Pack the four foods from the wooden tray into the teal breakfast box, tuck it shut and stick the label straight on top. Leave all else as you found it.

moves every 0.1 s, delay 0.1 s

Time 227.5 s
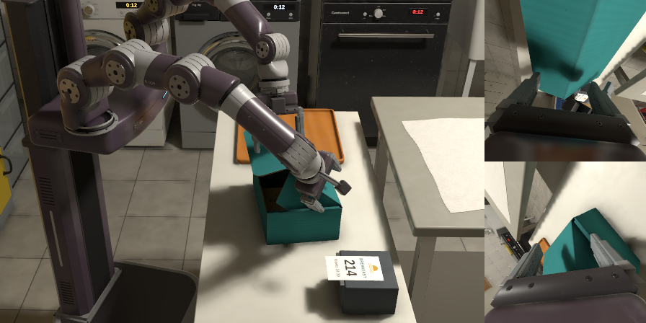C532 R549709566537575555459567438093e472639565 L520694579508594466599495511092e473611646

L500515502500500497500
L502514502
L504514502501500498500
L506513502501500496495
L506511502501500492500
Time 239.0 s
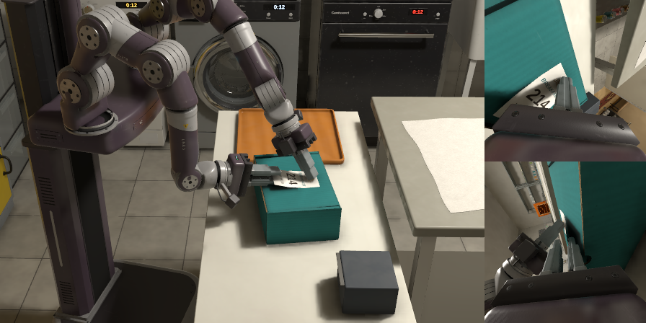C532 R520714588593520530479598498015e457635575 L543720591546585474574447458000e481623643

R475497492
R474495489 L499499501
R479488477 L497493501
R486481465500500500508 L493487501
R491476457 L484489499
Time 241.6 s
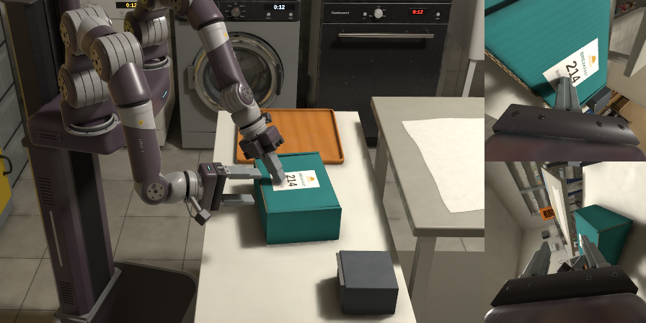C532 R507697550593520530479598498060e437623556 L523717589546585474574447458000e468616644

L498461516500500500539
L497459525
L496461532500499500516
L496469530
L498478522
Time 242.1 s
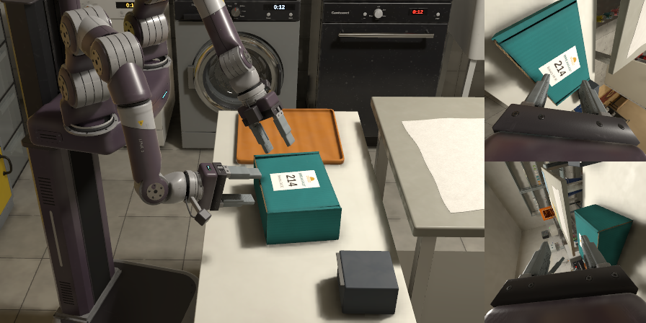C532 R506697551593520530479598498060e437623556 L522697600546585473574447459060e463599656

L499488512
L499496505
hold
hold
hold
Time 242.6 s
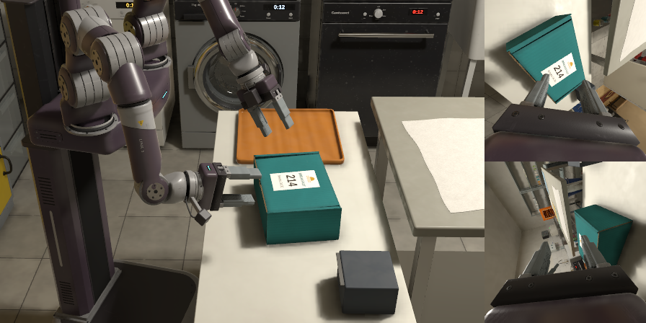C532 R507697550593520530479598498060e437623556 L522693604546585474574447458060e462597658

hold
hold
L500499502
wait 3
L511505497500500500491
L524511491500500500476
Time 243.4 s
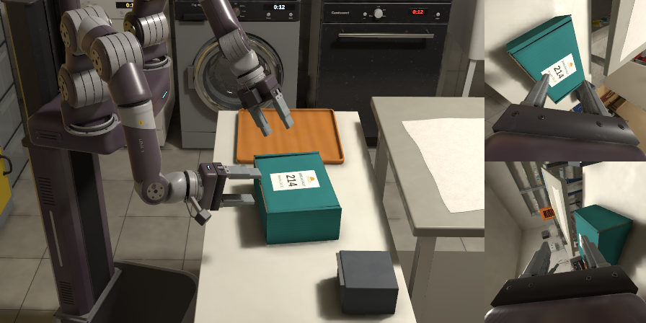C532 R506697551593520530479598498060e437623556 L523693604546585474574447458059e464598657

L536516487
L543518485500501499486
L545519484
L545519484499500499487
L545519483
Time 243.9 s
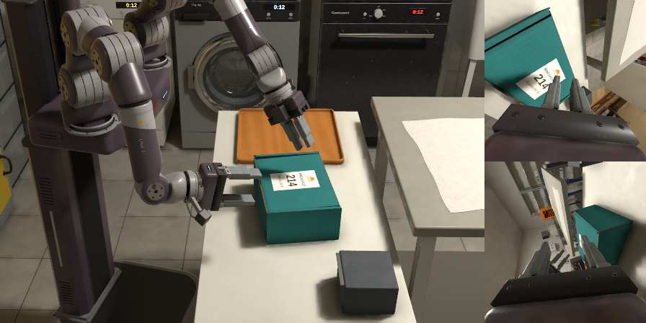C532 R507697550593521530479598498060e437623556 L543704596545585474574448458009e479613648

L544520484499500499492
L536524487
L526528492
L514529496
L504528499
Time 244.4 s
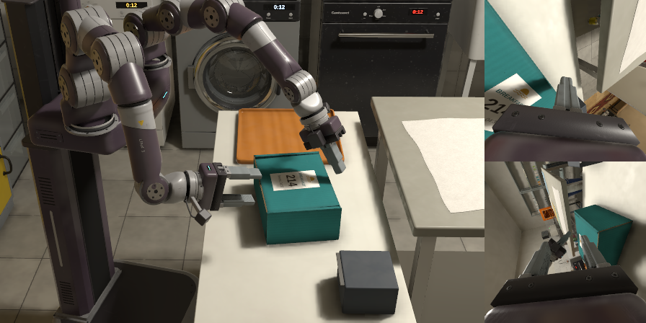C532 R507697550593521530479598498060e437623556 L562717589545585474574448458000e490636643

L493519500
L484511499
L479503498
L478501498
L476502498
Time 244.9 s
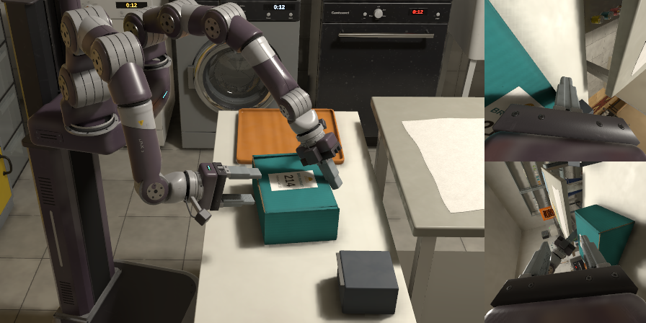C532 R507697551593520530479598498060e437623556 L556724588546585473574447458000e487635642

L476503498
L477503498
L480501499
L488492500
L497481502501500501510
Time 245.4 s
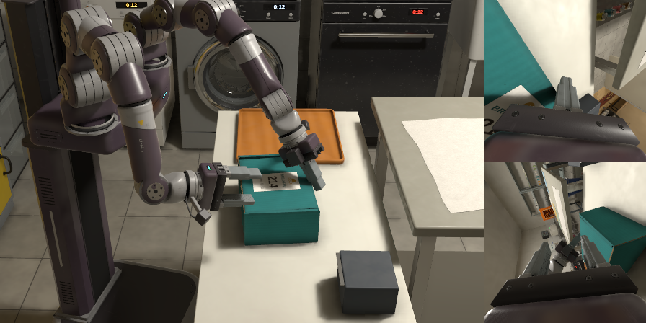C532 R507697550593520530479598498060e437623556 L546724586546585473574447458000e482630640

L499468505500500500509
L495462509500500500519
L488457514
L481455517500500500528
L478454519
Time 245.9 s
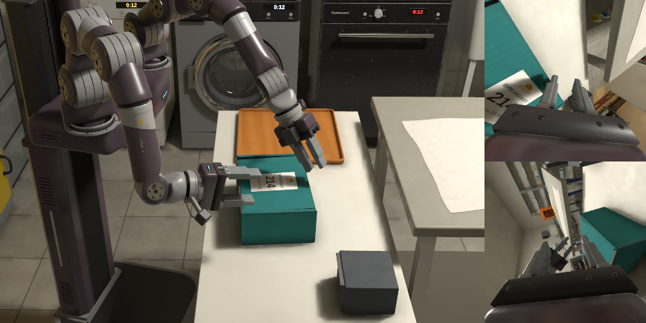C532 R507697550593520530479598498060e437623556 L543706590546585474574447458044e476613647

L479457519500500501509
L483466515
L488476511
L493487506501500500500
hold
